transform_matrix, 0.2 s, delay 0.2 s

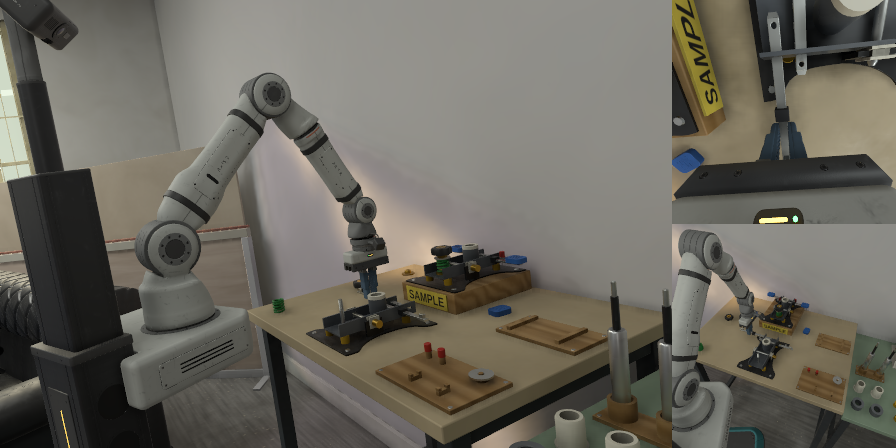R 528 -160 41, 0 0 -100, -92 39 0, 11. Base. Camera -552 -961 417, 77 63 -13, 61 -78 -14
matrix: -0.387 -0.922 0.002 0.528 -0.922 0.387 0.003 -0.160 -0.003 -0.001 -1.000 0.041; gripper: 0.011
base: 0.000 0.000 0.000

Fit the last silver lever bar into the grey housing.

matrix: -0.386 -0.922 -0.004 0.514 -0.922 0.386 -0.004 -0.194 0.005 0.002 -1.000 0.041; gripper: 0.000
